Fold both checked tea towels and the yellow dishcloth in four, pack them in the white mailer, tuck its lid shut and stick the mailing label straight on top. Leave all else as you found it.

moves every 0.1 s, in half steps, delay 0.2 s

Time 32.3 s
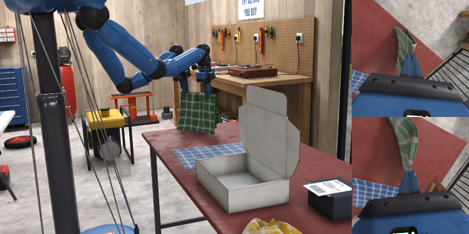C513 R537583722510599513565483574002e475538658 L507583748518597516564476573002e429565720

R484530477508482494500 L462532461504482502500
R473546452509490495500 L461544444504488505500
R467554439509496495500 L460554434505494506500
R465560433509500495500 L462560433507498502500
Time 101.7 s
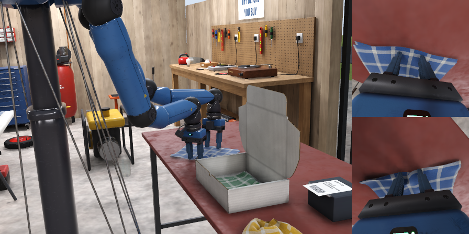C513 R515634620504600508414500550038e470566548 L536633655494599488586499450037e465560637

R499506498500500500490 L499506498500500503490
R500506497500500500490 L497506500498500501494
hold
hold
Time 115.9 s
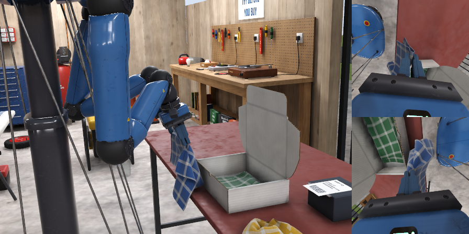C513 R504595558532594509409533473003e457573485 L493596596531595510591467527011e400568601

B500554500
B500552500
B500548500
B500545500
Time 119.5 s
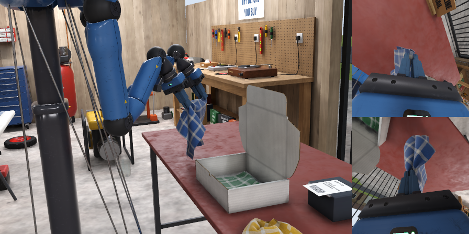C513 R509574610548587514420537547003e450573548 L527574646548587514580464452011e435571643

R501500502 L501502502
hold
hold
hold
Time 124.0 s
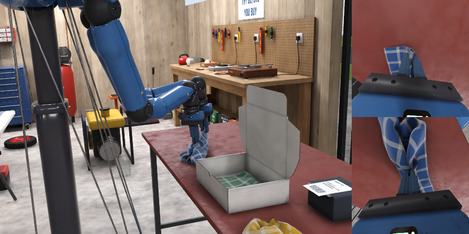C513 R517622639509600502405508532003e467566572 L529621677512599503594489469011e445568653

R517530548498500504500 L516528547502500499500
R514530548501498504500 L517528548502500496500
R514528545501498504500 L516526547
R510518528 L507516528
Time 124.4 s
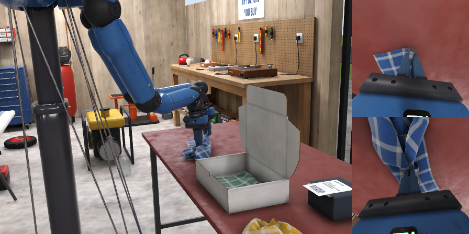C513 R520628648506600501405506531003e472561580 L533627686513599504594489469011e449566657

R502504509 L502504509
hold
hold
hold
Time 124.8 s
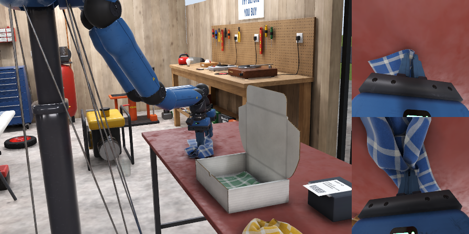C513 R522631653505600501405504531003e476555587 L534630692514599504594488469011e452564660

hold
hold
hold
hold
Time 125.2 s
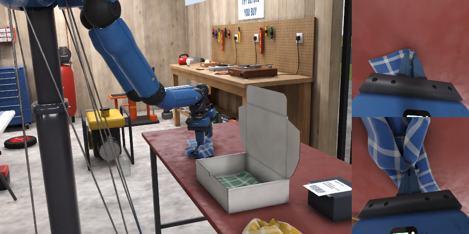C513 R522631653505600501405504531003e476555587 L534630692514599504594488469011e452564660

R499500498500500500525 L499498498500500500518
hold
R500500500
hold
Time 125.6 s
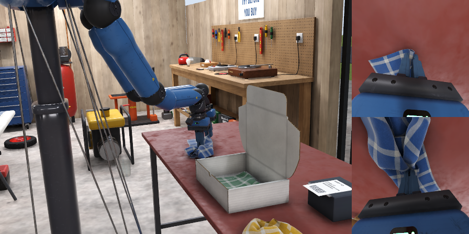C513 R522631653505600501405504531003e476555587 L534630691514599504594488469021e452564660

hold
hold
R499484498 L500484500
R497456497 L500456500
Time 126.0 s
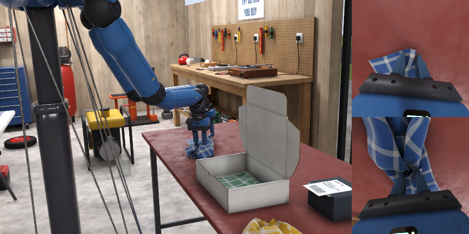C513 R522631653505600501405504531028e476555587 L534630691514599504594488469029e452564660

R494436487499500498500 L497438500
R487432472497500497500 L495432497497500500500
R477432454496500495506 L492432496496500501506
R470432439496502495500 L489434496496500501500
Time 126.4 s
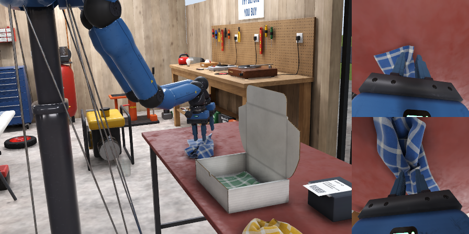C513 R520619650506600501405505531028e473559583 L534618691515599503594487469029e451565659

R467432429495502494510 L488434495493502501510
R464432423495500494500 L488434495493502501500
R464432423501498489514 L489434496493500501504
R467432426510498481500 L488436495493500501500
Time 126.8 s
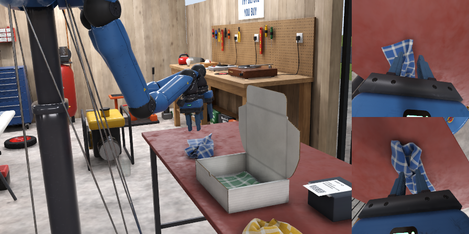C513 R514606637510599499406510531032e467565574 L531605690515599499594486469039e451565660

R473446442511498483500 L489450496
R487476472505498491500 L495476497
R498496494 L500496500498500501500
hold
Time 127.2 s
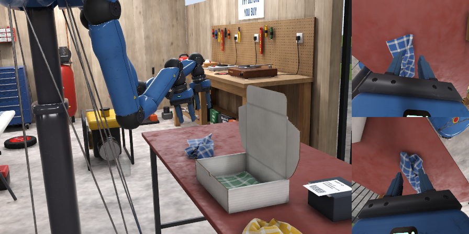C513 R508593623522597506407519531042e457571559 L529593689515599496594485469043e452564662

hold
hold
hold
R496498498 L497496497
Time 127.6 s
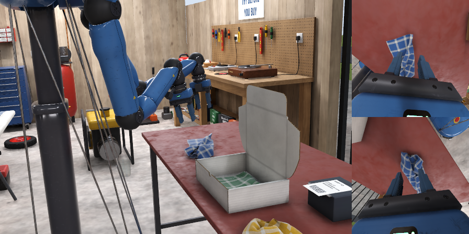C513 R508593624521598505407519531042e457571560 L529594690514599495594485469043e453564662

hold
hold
L500500500
hold
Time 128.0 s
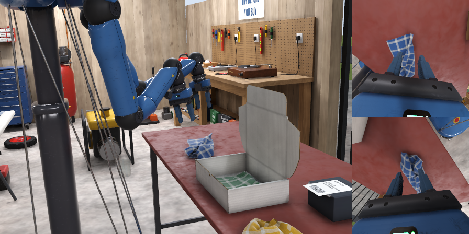C513 R508593624522598505407519531042e457571560 L529593689514599495594485469043e453564662

R500502500500502500500 L497502500500496500500
R500514500503512503500 L490514498498474501500
R500526500502522506500 L483526498497450503497
R500534503501526507500 L477534498497438505500
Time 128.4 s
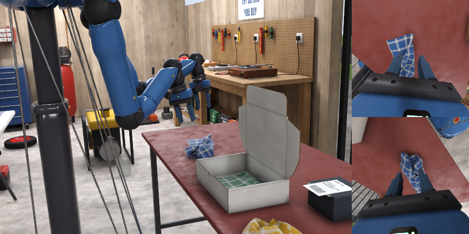C513 R508594624521598505408518534042e457571559 L528595689514599496596486478043e451564661

R499534506501526507500 L477534498497436505500
R500534503501526507500 L479534497498438504500
R500534503501526507500 L479534497497438503500
R500532503502526506500 L476534496495438504500
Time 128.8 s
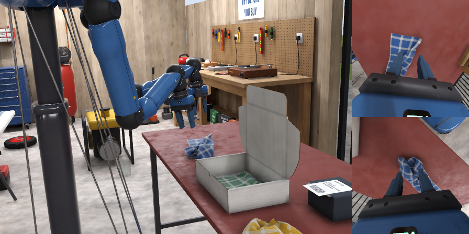C513 R508602624516599502416513552042e458571560 L524602689511599500596489525040e446567659

R500532503504528507500 L477534498497438505500
R500534503502528509500 L477534498497438505500
R501534504501526507500 L479534497497438505497
R499532506501526507500 L479534497498438504500
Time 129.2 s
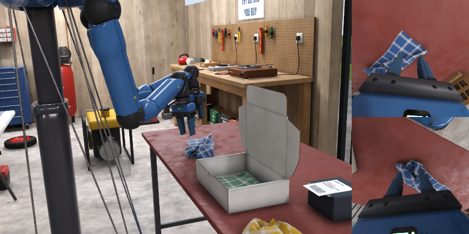C513 R508609625511599500426508567042e458571560 L519609688508600501578493562040e443568657

R498532504501526507500 L478536495498436504500
R500534503502526506500 L476534494495436504500
R500534503502526506500 L478534495495438504500
R500536503501524507500 L479538497498444504500
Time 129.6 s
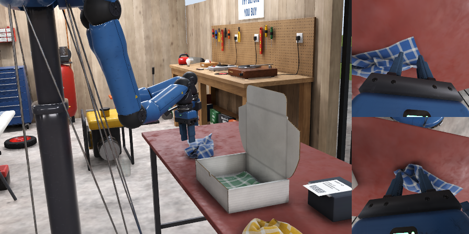C513 R508618626505600499443503582042e460570562 L514618687503600501534498594037e439570655

R501542504502520506500 L482542497498452504500
R500548503501514504500 L487548497498466501500
R498548501501508502500 L492550499498480501500
R498540501 L496542498498490501500
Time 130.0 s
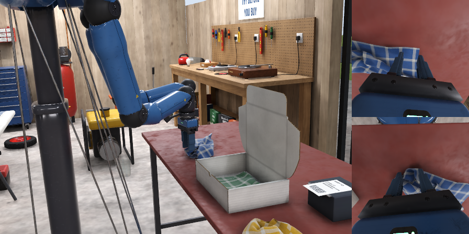C513 R508627627500600499457501590042e461570562 L510628686500600500498500600037e436570654

R499532498 L500530500
R500518500500500500500 L500516500
R500506500500500500490 L499506498502500499490
R499506506498500501490 L499506493500500500490
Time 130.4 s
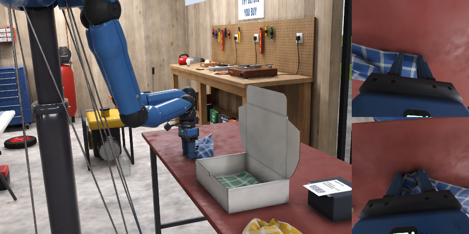C513 R508634627500600500458500591042e461570562 L510634686500600500494500600037e437570655

R500506513498500501490 L498506486498502501490
R500506516500500500490 L499506483
R500504516500500500490 L497506484498500501490
R501504510498500501490 L498506488498500501490
